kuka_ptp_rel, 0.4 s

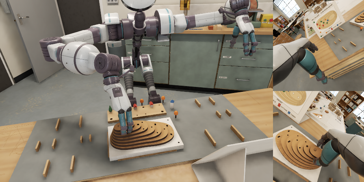R joints 128 45 -89 91 -114 63 -137, 908 -200 891, 1 -1 -100, 99 14 1, 56, tips 21 20 153, 30 96 155, 5 96 155. L joints 76 93 -17 122 84 -76 32, 605 474 1041, 0 0 -100, -100 0 0, 119, tips 21 14 152, 30 -130 154, 6 -130 154. Torso joints 281. Base. Camera 1500 -213 1393, -85 10 -51, 15 99 -6

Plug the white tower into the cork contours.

R: PTP_REL {A1 1.59, A2 -0.16, A3 1.04, A4 -0.38, A5 1.65, A6 1.91, A7 -1.13}
R: GRIP(55.6)
L: PTP_REL {A1 0.00, A2 -0.13, A3 0.04, A4 -0.02, A5 -0.08, A6 -0.12, A7 0.00}
